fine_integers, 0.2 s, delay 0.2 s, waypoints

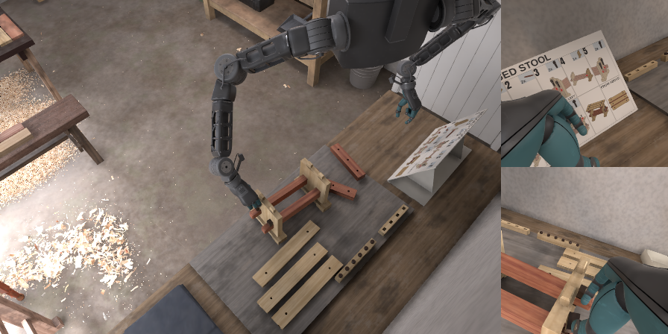R 304 -559 988, -11 25 -96, 93 38 -1, 13, tips 16 27 124, 16 67 125, 6 43 74, -10 40 66. L 57 200 961, 11 -26 -96, -93 -37 -1, 22, tips 16 -21 124, 15 -72 125, 7 -43 74, -10 -40 66. Base. Camera 1040 -678 2323, -56 9 -83, 24 97 -6
30427,-55887,98781,-16248,-24100,-2142,1312,1551,2718,12438,1562,6746,12533,618,4315,7402,-1024,4034,6576,5692,20042,96128,24525,-16676,3595,2182,1556,-2103,12443,1490,-7239,12550,664,-4330,7420,-980,-4039,6607,0,0,0

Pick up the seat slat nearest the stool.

30429,-55887,99380,-16247,-24111,-2164,771,1551,3118,12438,1562,6346,12533,613,4329,7428,-1023,4059,6531,5647,20031,96139,24522,-16673,3592,2182,1556,-2103,12443,1490,-7239,12550,664,-4330,7420,-980,-4039,6607,-1,1,0
